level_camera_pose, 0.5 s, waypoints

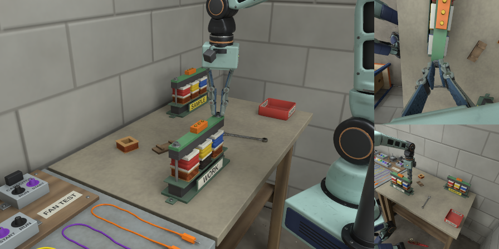R 90 355 925, -1 100 0, -98 -1 18, 12. Base. Camera 530, 0 40 91, 100 0 0
R522589481499600500402499518012 B500500500

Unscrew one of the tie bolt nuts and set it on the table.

R523589482500600501408500461000
